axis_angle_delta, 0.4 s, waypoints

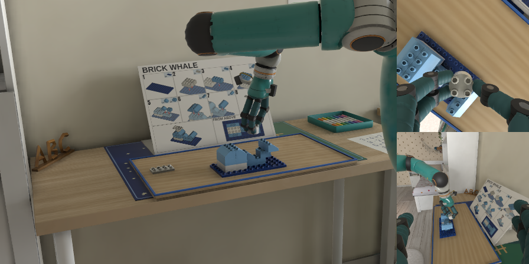R 397 -116 1121, 33 94 -12, 94 -32 6, 126, tips 0 -75 146, 12 74 147, -12 74 147. L 456 262 858, 20 12 -97, 52 -85 0, 22, tips 0 20 145, 12 -20 146, -12 -20 146. Base. Camera -735 942 1228, 89 -38 -27, -41 -91 -5

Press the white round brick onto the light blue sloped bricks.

right position: 0.0 0.0 0.0; rotation: -0.85 0.07 -0.52 0.1
left position: -1.9 6.4 0.3; rotation: 0.00 0.01 -1.00 29.1; gripper: 0.8; thumb: 0.0 -2.4 -1.1; index: 0.0 1.8 -0.7; middle: 0.0 1.9 -0.7
base: 0.0 0.0 0.0
